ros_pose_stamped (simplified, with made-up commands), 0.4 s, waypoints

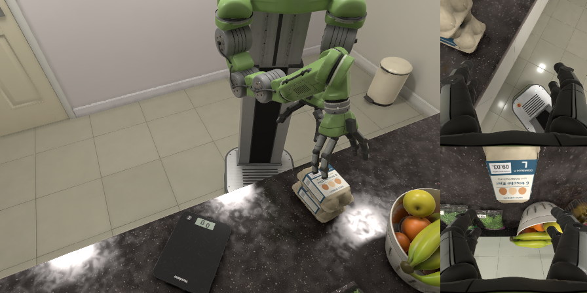R 626 77 238, 42 20 -88, -43 90 0, 122, tips 18 -69 147, 18 69 146, -18 69 146, -18 -69 146. L 380 31 122, 46 -39 -80, -64 -77 0, 126, tips 18 74 147, 18 -74 147, -18 -74 147, -18 74 147. Camera 1111 -242 860, -66 -1 -75, 0 100 -1
right_pose: {position: {x: 0.6255, y: 0.0767, z: 0.2381}, orientation: {x: -0.215, y: 0.946, z: 0.052, w: 0.236}}
right_gripper: {position: 0.1218}
right_thumb: {thumb_x: 0.0184, thumb_y: -0.0688, thumb_z: 0.1467}
right_index: {index_x: 0.0184, index_y: 0.0689, index_z: 0.1465}
right_middle: {middle_x: -0.0184, middle_y: 0.0689, middle_z: 0.1465}
right_ring: {ring_x: -0.0184, ring_y: -0.0689, ring_z: 0.1465}
left_pose: {position: {x: 0.3798, y: 0.0309, z: 0.1218}, orientation: {x: 0.891, y: -0.324, z: 0.300, w: 0.108}}
left_gripper: {position: 0.1261}
left_thumb: {thumb_x: 0.0184, thumb_y: 0.0740, thumb_z: 0.1466}
left_index: {index_x: 0.0184, index_y: -0.0741, index_z: 0.1465}
left_middle: {middle_x: -0.0184, middle_y: -0.0741, middle_z: 0.1465}
left_ring: {ring_x: -0.0184, ring_y: 0.0741, ring_z: 0.1465}

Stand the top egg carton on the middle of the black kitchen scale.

right_pose: {position: {x: 0.6255, y: 0.0764, z: 0.1967}, orientation: {x: -0.215, y: 0.946, z: 0.052, w: 0.236}}
right_gripper: {position: 0.1216}
right_thumb: {thumb_x: 0.0184, thumb_y: -0.0679, thumb_z: 0.1470}
right_index: {index_x: 0.0184, index_y: 0.0680, index_z: 0.1464}
right_middle: {middle_x: -0.0184, middle_y: 0.0680, middle_z: 0.1464}
right_ring: {ring_x: -0.0184, ring_y: -0.0680, ring_z: 0.1464}
left_pose: {position: {x: 0.3800, y: 0.0313, z: 0.0829}, orientation: {x: 0.890, y: -0.324, z: 0.300, w: 0.109}}
